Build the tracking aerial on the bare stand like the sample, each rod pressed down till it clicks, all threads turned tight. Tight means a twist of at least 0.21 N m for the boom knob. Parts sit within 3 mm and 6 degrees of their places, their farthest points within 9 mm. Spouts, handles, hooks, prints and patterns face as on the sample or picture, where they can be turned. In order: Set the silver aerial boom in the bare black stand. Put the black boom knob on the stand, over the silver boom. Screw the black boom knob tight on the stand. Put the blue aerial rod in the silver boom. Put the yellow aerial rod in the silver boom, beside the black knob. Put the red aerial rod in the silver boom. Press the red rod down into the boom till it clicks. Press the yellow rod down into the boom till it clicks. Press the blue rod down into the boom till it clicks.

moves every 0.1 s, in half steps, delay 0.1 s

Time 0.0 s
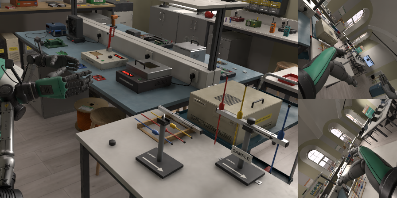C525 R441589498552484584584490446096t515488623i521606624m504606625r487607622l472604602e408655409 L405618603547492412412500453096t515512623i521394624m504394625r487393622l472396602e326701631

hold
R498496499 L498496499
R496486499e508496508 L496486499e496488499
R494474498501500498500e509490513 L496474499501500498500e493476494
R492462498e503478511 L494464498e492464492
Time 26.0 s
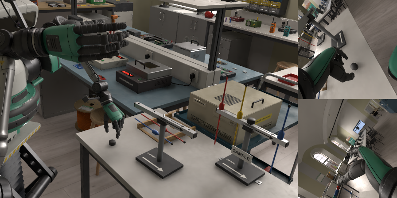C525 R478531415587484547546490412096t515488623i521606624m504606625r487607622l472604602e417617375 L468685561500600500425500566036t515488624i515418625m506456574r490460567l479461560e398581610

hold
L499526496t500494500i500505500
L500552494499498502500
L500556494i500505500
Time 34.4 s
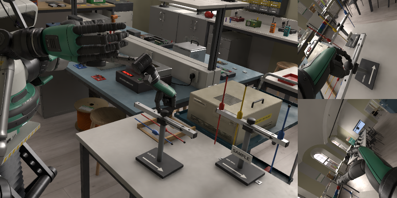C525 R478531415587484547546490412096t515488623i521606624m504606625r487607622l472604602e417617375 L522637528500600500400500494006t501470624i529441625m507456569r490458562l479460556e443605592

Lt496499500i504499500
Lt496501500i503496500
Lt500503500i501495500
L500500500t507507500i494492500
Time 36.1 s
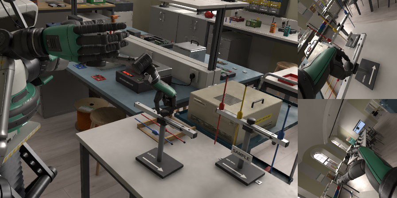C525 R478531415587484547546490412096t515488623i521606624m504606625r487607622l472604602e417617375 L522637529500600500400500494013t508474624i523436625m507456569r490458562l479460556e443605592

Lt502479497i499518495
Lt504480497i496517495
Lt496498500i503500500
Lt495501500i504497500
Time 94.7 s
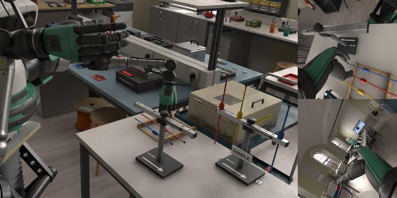C525 R478531415587484547546490412096t515488623i521606624m504606625r487607622l472604602e417617375 L523659569502594533514467593038t515480624i523427625m506427625r490460566l479461560e448608587

L490524514509536507500e509496490
L488526513509534507500
L488526513509534505500
L486530513509536505500
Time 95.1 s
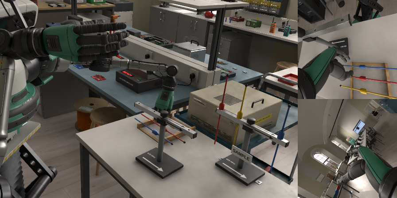C525 R478531415587484547546490412096t515488623i521606624m504606625r487607622l472604602e417617375 L521665573508592538539462584038t515480624i523427625m506427625r490460566l479461560e449608585

L484532512509536507500
L484538514509536507500
L486546515509534507500
L487554515509532505500
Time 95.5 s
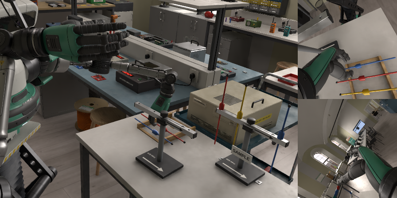C525 R478531415587484547546490412096t515488623i521606624m504606625r487607622l472604602e417617375 L518673576515590541562459567038t515480624i523427625m506427625r490460566l479461560e449611585

L491560516505522504500
L494560513502510501500
L498536508
L499512504
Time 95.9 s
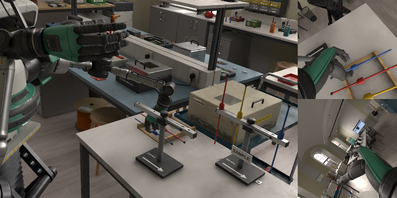C525 R478531415587484547546490412096t515488623i521606624m504606625r487607622l472604602e417617375 L517685579519589542571458557038t515480624i523427625m506427625r490460566l479461560e449615583

L500500500500500500500
hold
hold
L509514513t500497500i500502500m500503500
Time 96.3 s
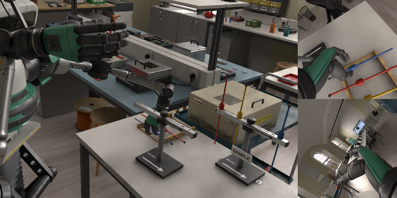C525 R478531415587484547546490412096t515488623i521606624m504606625r487607622l472604602e417617375 L517685579519589542571458557038t515480624i523427625m506427625r490460566l479461560e449615583

L516530523t500494500i500504500m500505500
L514536518m500505500
L506532508t500496500i500504500m500505500
L501518502501500498500t500496500i500504500m500505500
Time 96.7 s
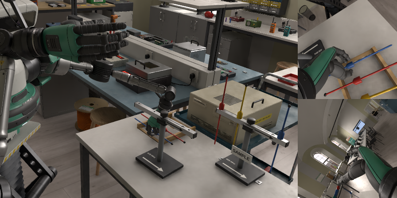C525 R478531415587484547546490412096t515488623i521606624m504606625r487607622l472604602e417617375 L519691582518589542571458557028t515474624i523430625m506432625r490460566l479461560e452617578

Li500504500m500505500
Lt500496500i500504500m500505500
Lt500496500i500504500m500501499
L500500500t500499500i500504500m500500499
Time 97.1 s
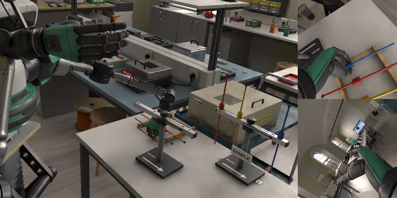C525 R478531415587484547546490412096t515488623i521606624m504606625r487607622l472604602e417617375 L519693582519589542570458557020t515471624i523435625m506436626r490460566l479461560e452618578

Lt500501500i500505500
Lt500495499i500501500m500504499
Lt501489497i500502498m500506498r500500497l500500498
L500494500t501486496i499504498m500506498
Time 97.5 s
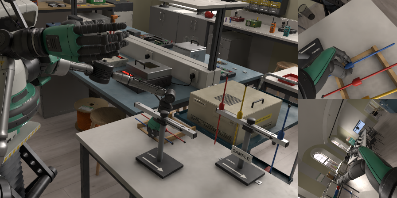C525 R478531415587484547546490412096t515488623i521606624m504606625r487607622l472604602e417617375 L519693582519589542570458557018t515471625i524437626m506437625r490460566l479461560e452618578

L500470492499498496500t501488497r500500497l501500497
L503446482496496491500t500490497r500500497
L508436473495490482500t500491498i500504499r500500497l501500497
L512438464492484475500r500500497e474472542
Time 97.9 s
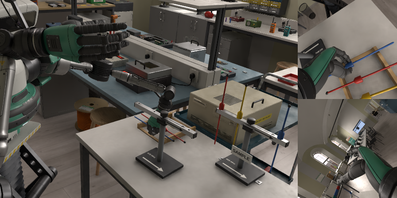C525 R478531415587484548546490412096t515488623i521606624m504606625r487607622l472604602e417617375 L520685580523588541567455559017t516469624i523437625m506437625r490460562l479461556e448614584

L518440459490480470500t500492498r500500497l500500498
L523442456490480470500m500505499r500499497l500500498
L526440458490482470500l500500498
L529438456490482468500i499503499r500499498l500499498
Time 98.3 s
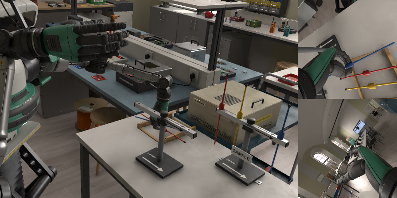C525 R478531415587484548546490412096t515488623i521606624m504606625r487607622l472604602e417617375 L525672571536584540547447570017t516469624i524437625m507437625r490460558l479461553e443610591

L529436454490482468500
L529432454490482470500r499499499l500499499
L531430455492482471500
L532430453492482469500
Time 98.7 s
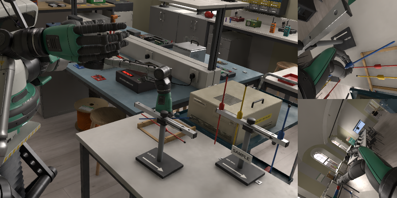C525 R478531415587484548546490412096t515488623i521606624m504606625r487607622l472604602e417617375 L532658561549577540524444579017t516469624i523437625m507437626r490459557l479460552e441607593

L532428451490482468500r500498499l500499499
L531424450490482468500
L529424450490482468500
L529424450490482468500
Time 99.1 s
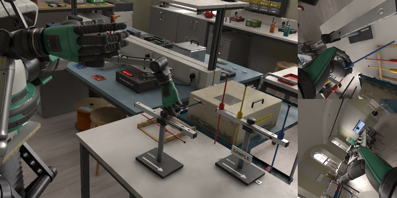C525 R478531415587484547546490412096t515488623i521606624m504606625r487607622l472604602e417617375 L539642551560567543499447585017t516469624i523437625m507437626r490457556l478459551e442605593

L527422447492482469500e518488486
L525422447492482469500
L521422446492482469500
L520422443490482468500
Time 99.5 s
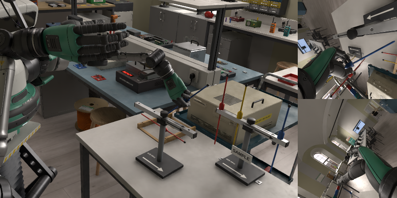C525 R478531415587484547546490412096t515488623i521606624m504606625r487607622l472604602e417617375 L545624540569555548476455586017t516469624i523437625m507437626r490457556l478458551e447604589

L516422442490482468500
L512424441492482471500
L509428440492482469500
L505430437492482469500
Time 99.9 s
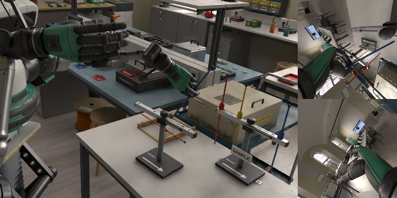C525 R478531415587484547546490412096t515488623i521606624m504606625r487607622l472604602e417617375 L548607528573543554455469584017t516469624i523437625m507437626r490457556l478458551e453603581

L499436435492482469500
L493442436492482469500
L485454436492482469500t500492498m499506497
L480468436492484469500e521502454
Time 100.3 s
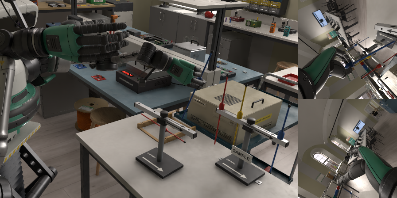C525 R478531415587484547546490412096t515488623i521606624m504606625r487607622l472604602e417617375 L548594515573530562439487578017t516469624i523437625m507437626r490457556l478458551e460603570

L477498448494488478500e514506464
L479522463497492487500
L488524482500496494500
L497508495
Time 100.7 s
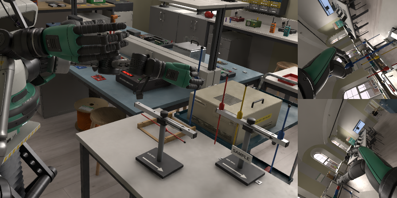C525 R478531415587484547546490412096t515488623i521606624m504606625r487607622l472604602e417617375 L543594504571522567432500573017t516469624i523437625m506438625r490457556l478458551e462605565

hold
hold
L498510499504500499500
L496518499509500498500
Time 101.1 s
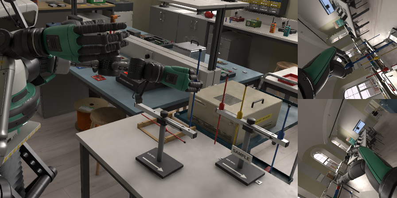C525 R478531415587484547546490412096t515488623i521606624m504606625r487607622l472604602e417617375 L543594504571521567432500573017t516469624i523437625m506438625r490457556l478458551e462605565

L498514501
L499504502
hold
hold
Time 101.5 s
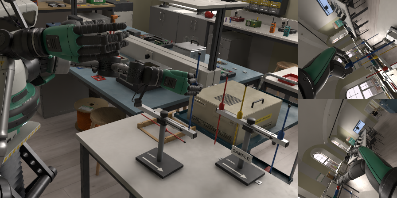C525 R478531415587484547546490412096t515488623i521606624m504606625r487607622l472604602e417617375 L543597504571518568432498573017t516469624i523437625m506438625r490457556l478458551e462606565

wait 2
L500500500
L500502500
L501506498
L500510500
L498512499
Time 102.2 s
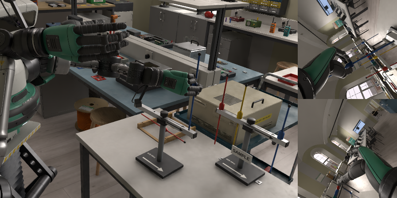C525 R478531415587484547546490412096t515488623i521606624m504606625r487607622l472604602e417617375 L543598504571518568432498573017t516469624i523437625m506438625r490457556l478458551e462607565

L498512499
L500512500
hold
L499502502
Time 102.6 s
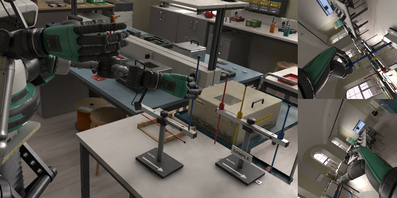C525 R478531415587484547546490412096t515488623i521606624m504606625r487607622l472604602e417617375 L543600504571518567432498573017t516469624i523437625m506438625r490457556l478458551e461608565

hold
hold
L498526499
L498556499t499492498i500502500
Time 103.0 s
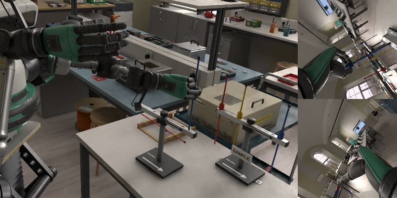C525 R478531415587484547546490412096t515488623i521606624m504606625r487607622l472604602e417617375 L543602504571518568432498573017t516469624i523437625m506438625r490457556l478458551e461609565

L500572500
L499572502
L498574501e490526506
L498576501e493522504
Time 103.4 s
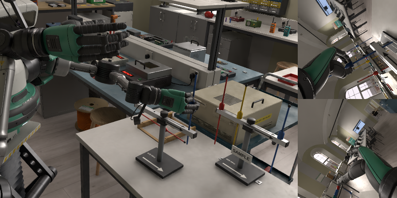C525 R478531415587484547546490412096t515488623i521606624m504606625r487607622l472604602e417617375 L543618504571518568432498573017t516469624i524436625m506438625r490457556l478458551e459615567

L498574499
L498570499
L500558500
L500546500
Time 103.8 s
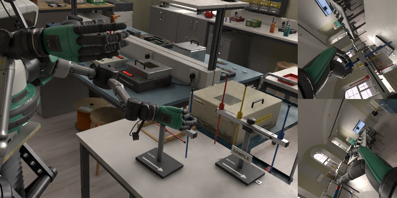C525 R478531415587484547546490412096t515488623i521606624m504606625r487607622l472604602e417617375 L543633504571518568432498573017t516469624i524436625m506438625r490457556l478458551e457620566

L498526499
hold
hold
hold
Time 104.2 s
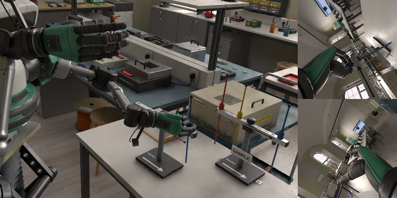C525 R478531415587484547546490412096t515488623i521606624m504606625r487607622l472604602e417617375 L543636504572518567432498573017t516469624i524436626m506438625r490457556l478458551e457621566

hold
hold
L498498501
hold
L499498502
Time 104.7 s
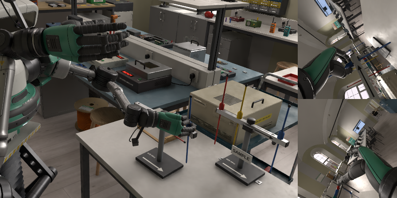C525 R478531415587484547546490412096t515488623i521606624m504606625r487607622l472604602e417617375 L543636504572518567432498573017t516469624i524436626m506438625r490457556l478458551e457621566

L499498502t498493498i500504499
hold
Lt498494498i500503499m500504498
L496498499t499498500i500501500m500501500
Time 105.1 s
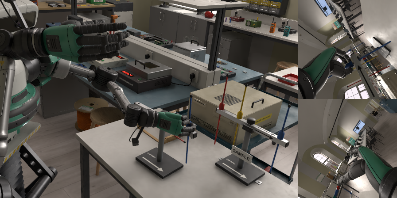C525 R478531415587484547546490412096t515488623i521606624m504606625r487607622l472604602e417617375 L543636504572518567432498573017t516469624i524436626m506438625r490457556l478458551e457621566

Lt500501500i500499500m500499500
L496498499t500501500i500499500m500499500
L492496498t500502500i500498500m500498500
L474484491498500499500t500503500i500498500m500498500
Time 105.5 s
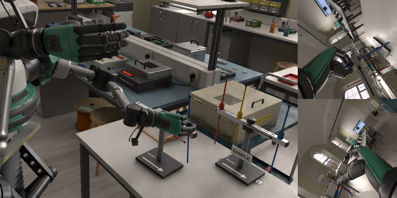C525 R478531415587484548546490412096t515488623i521606624m504606625r487607622l472604602e417617375 L542636504571518568432498573021t516471625i524434626m506435625r490457556l478458551e457621566

L451474490496496501500t500506500i499495500m500495500r500501501l500501501
L442468513487486501500t500508500i500493500m500492500r500501502e496492513
L444466543479478500500r500502506l500501504e489494524
L455470564473472499500t499503500r500501504e484494535
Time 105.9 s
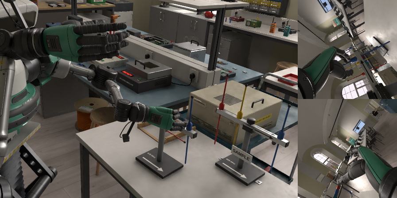C525 R478531415587484548546490412096t515488623i521606624m504606625r487607622l472604602e417617375 L531630507566524571426504567036t516478625i524427626m506428625r490458559l478460552e455620569

L466480578473470501500r500501507l501501506e479498538
L476484585473470501500e475498543
L480490586473472501500r500501503l501501504e473494544
L486494586473472499500r500500501
